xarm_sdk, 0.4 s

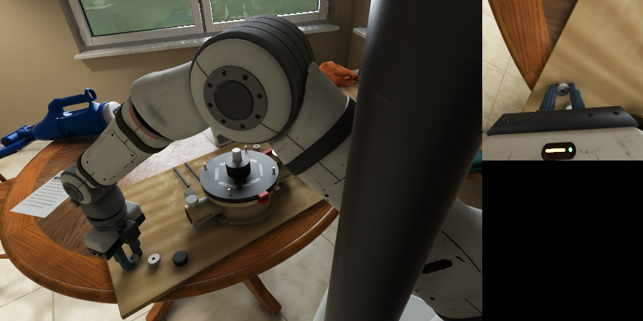R -65 600 27, -1 0 -100, 98 20 -1, 26. Base. Camera -214 145 529, 64 51 -57, 56 -82 -10
arm.set_servo_cartesian([-65.3, 599.9, 27.1, -179.7, -0.1, 101.8])
arm.set_gripper_position(199)
base.move(0.0, 0.0, 0.0)

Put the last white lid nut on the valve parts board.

arm.set_servo_cartesian([-64.3, 600.1, 25.9, -179.7, 0.0, 101.8])
arm.set_gripper_position(284)
